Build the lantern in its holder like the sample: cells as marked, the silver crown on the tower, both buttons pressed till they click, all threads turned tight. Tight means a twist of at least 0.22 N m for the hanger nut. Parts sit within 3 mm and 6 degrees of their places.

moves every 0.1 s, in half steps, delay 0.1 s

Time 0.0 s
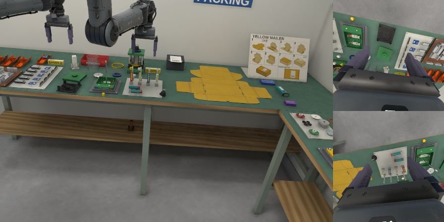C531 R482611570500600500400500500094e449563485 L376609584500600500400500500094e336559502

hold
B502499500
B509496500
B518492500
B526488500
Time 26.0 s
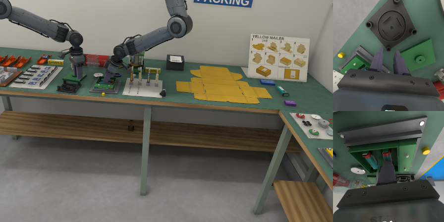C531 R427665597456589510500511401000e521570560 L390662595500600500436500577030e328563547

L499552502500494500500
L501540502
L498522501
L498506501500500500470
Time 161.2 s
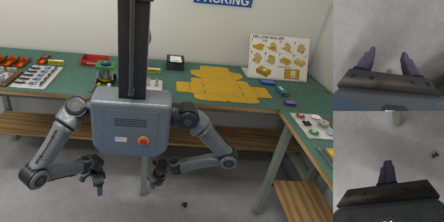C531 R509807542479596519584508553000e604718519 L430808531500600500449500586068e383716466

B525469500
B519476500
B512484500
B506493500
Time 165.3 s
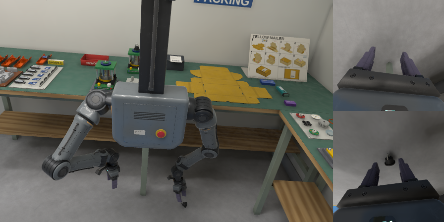C531 R559862566526595484553500585052e580735551 L443808542500600500449500586068e394716476

R509532495
R508528498
R504516499
hold
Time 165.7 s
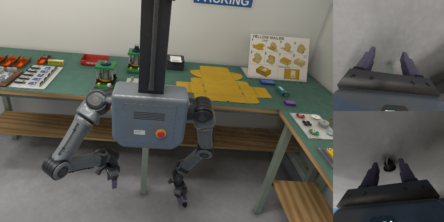C531 R560869565526595484553500585052e574736551 L443808542500600500449500586068e394716476

hold
hold
hold
R500500500
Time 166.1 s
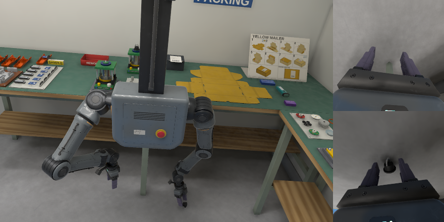C531 R560869565526595484553500585052e574736551 L443808542500600500449500586068e394716476

R502500499
hold
hold
hold
R503510497
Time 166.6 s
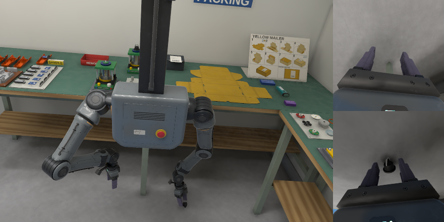C531 R561869565526595484553500585052e575736551 L443808542500600500449500586068e394716476

R505520494
R505522494
R505518494
R503510497
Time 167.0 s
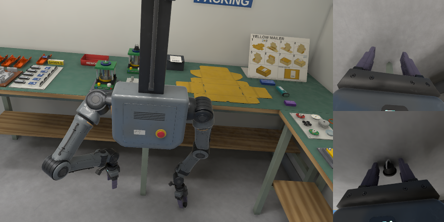C531 R562873563526595484553500585052e569738551 L443808542500600500449500586068e394716476

hold
hold
R504502501499498498460
R504502501499498498460
R504502499500500500460
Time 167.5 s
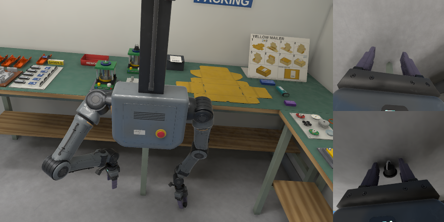C531 R562873563527595484552500585052e568738551 L443808542500600500449500586068e394716476

hold
hold
R501502498499500498461
hold
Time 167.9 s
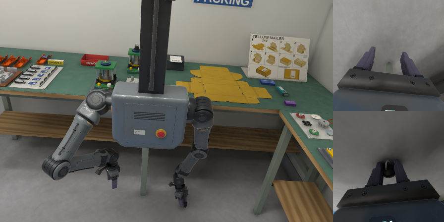C531 R562873564526595484552500585027e568738551 L443808542500600500449500586068e394716476

R501502496500500500500
hold
hold
hold
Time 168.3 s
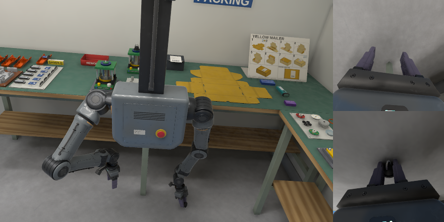C531 R562873564526595484552500585026e568738551 L443808542500600500449500586068e394716476

hold
R499476490e549494488
R497450484500500500500e590486480
R495440485506504505500
R490438488514506511500
